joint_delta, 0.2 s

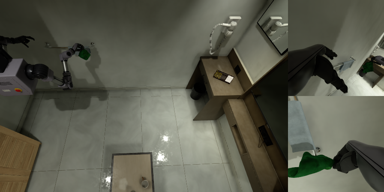R joints 10 10 117 -26 -58 -14, 551 -416 1207, 42 -68 -60, 89 18 42, 0, tips 11 42 124, 21 52 126, 5 50 126, -11 47 122, -28 48 109. L joints 42 13 86 76 -85 16, 624 136 1253, -25 -84 -49, -92 36 -15, 94, tips 15 8 124, 25 -101 126, 5 -101 126, -11 -40 66, -27 -37 59. Torso joints 606. Base. Camera -811 -956 2362, 51 -7 -86, -9 -100 3

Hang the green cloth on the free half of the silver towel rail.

R499501500500501501500t509539477i498474487m500487492r500500500l500500500 L518494471511499487499t500499500i500499500r500500500l500500500
